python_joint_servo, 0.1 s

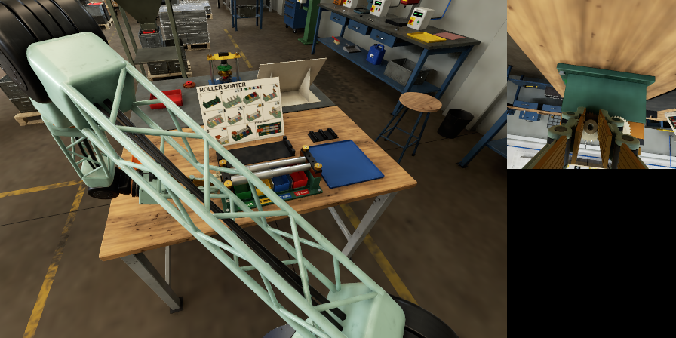R joints -41 59 100 -46 85 164, 629 202 98, 0 -94 -34, 100 0 0, 20. Torso joints 166. Base. Head -15 45. Camera 59 189 738, 68 -18 -71, -26 -97 0
arm.servo_j([-0.715, 1.023, 1.744, -0.794, 1.478, 2.860])
arm.gripper.move(0.020)
torso.move(0.166)
base.move(0.000, 0.000, 0.000)
head.move(-0.260, 0.785)

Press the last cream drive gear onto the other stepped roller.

arm.servo_j([-0.708, 1.021, 1.753, -0.800, 1.472, 2.862])
arm.gripper.move(0.000)
head.move(-0.262, 0.785)
